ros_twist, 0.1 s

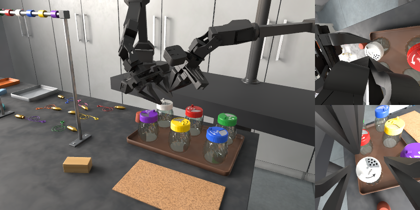R 401 -117 100, -5 74 -67, 100 6 0, 66. L 394 -94 135, 9 -57 -82, 31 80 -52, 0. Camera 971 262 363, -75 -53 -39, -58 81 2

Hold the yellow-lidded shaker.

right_twist: {linear: {x: 0.040, y: 0.047, z: 0.066}, angular: {x: -0.14, y: -0.03, z: -0.04}}
right_gripper: {position: 0.066}
left_twist: {linear: {x: 0.087, y: 0.089, z: 0.007}, angular: {x: 0.16, y: -1.07, z: -1.56}}
left_gripper: {position: 0.000}
